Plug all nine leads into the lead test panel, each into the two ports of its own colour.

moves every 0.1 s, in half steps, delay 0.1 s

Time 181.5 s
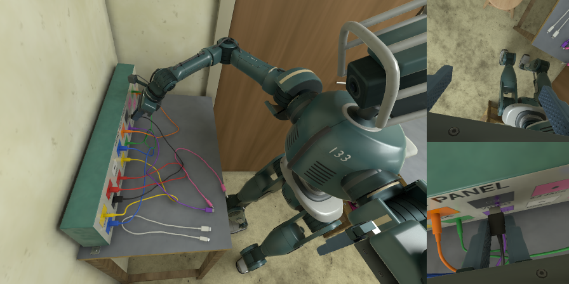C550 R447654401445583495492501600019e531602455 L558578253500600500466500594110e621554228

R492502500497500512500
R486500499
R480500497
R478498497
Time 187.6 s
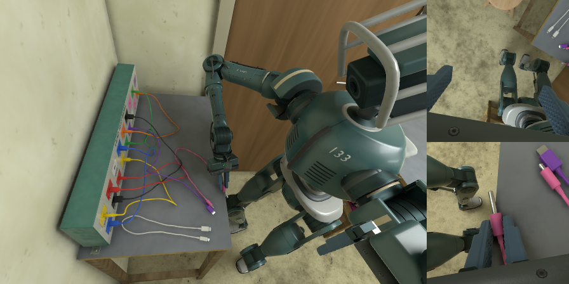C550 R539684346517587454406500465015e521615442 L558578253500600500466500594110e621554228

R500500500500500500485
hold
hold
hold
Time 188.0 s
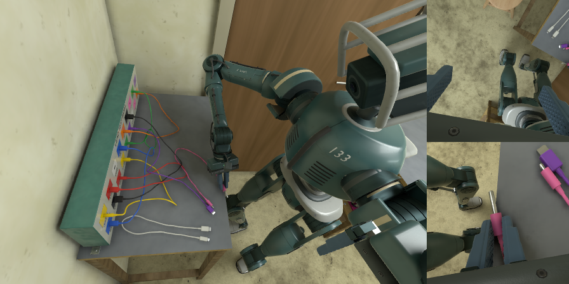C550 R539684346517587454406500465012e521615442 L558578253500600500466500594110e621554228

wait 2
R492476508500510500500
R481448519502520500500
R463424544502534500500
R448414567500546500500
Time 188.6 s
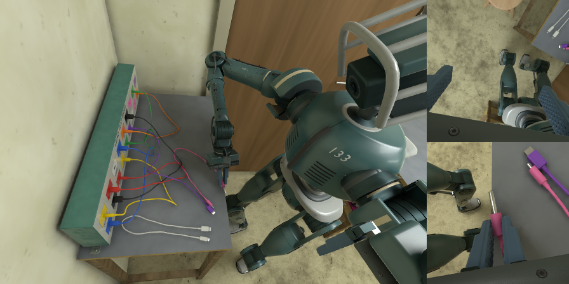C550 R536677348512588454403500474012e523612445 L558578253500600500466500594110e621554228

R439416587500556500500
R432420596500562500500
R428428600502566500500
R428430604502570500500
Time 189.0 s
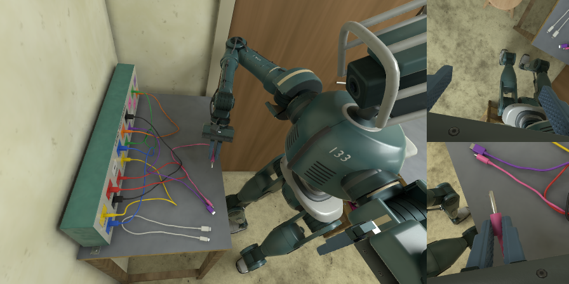C550 R523660366493587452401500515012e542604463 L558578253500600500466500594110e621554228

R430436606502570500500
R428438608500572500500e585500529
R426440608500572500500e565506518
R426442608500570500500e544508508
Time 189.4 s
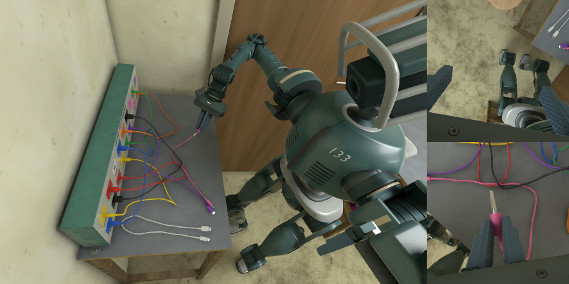C550 R509646388471588461421501561012e563601472 L558578253500600500466500594110e621555228

R424444612502566502500e528506504
R424446612502562500500e510504503
R424450612500558500500
R424454610500554500500
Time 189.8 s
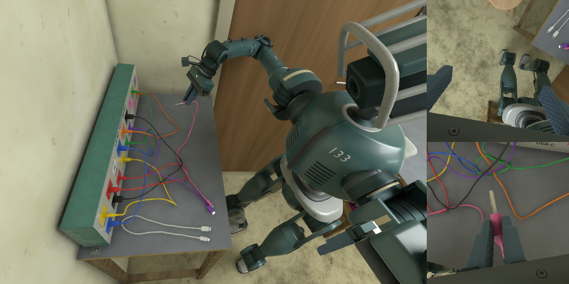C550 R494634411457588478457502590012e569603474 L558578253500600500466500594110e621555228

R422458612502546500500
R422462610502538500500
R418470610502528500500
R416486597502518500500
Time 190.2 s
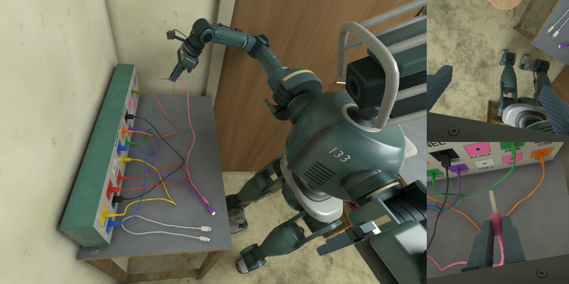C550 R478626435453588492487502599012e566602473 L558578253500600500466500594110e621555228

R421528544
R429568482502502502500
R448592431
R465596406500498502500
